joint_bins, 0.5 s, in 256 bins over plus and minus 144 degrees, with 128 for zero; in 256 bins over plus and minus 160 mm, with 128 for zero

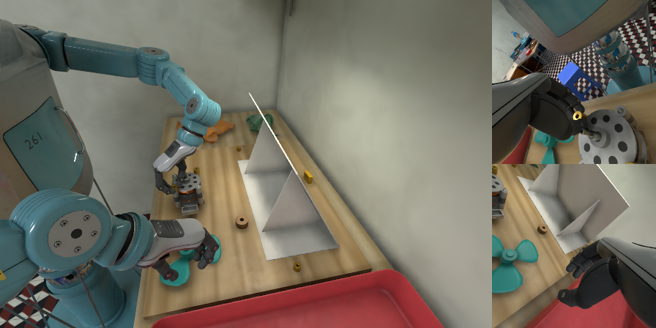R joints 76 83 -80 128 64 -49 29, 429 -308 166, 0 0 -100, 92 39 0, 32, tips 15 23 124, 24 70 125, 6 70 126. L joints 86 7 -95 74 119 -78 -90, 389 -32 112, 0 -1 -100, 87 49 -1, 8, tips 16 -34 124, 24 -57 125, 6 -56 125. Torso joints 317. Base. Camera 482 -544 547, 16 79 -60, 98 -20 1

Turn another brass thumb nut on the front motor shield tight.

128 128 128 128 128 128 128 84 128 128 128 128 128 128 128 128 128 128 128 128 128 128 128 127 0 130 135 130 129 124 130 128 125 129 128 128 128 128
